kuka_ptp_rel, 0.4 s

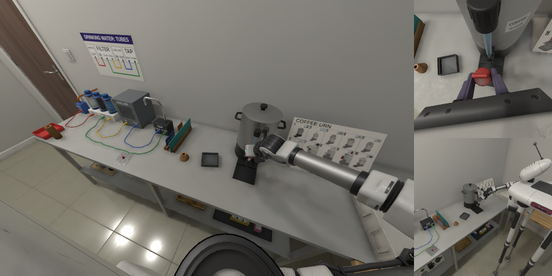R joints 72 106 -99 128 -109 46 -132, 736 -21 210, 55 19 -81, 33 -94 0, 36. Torso joints 678. Base. Camera 248 29 715, 69 26 -68, 35 -94 0

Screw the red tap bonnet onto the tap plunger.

PTP_REL {A1 -1.10, A2 -0.59, A3 -0.88, A4 -1.83, A5 -0.13, A6 -0.46, A7 -0.77}
GRIP(25.0)
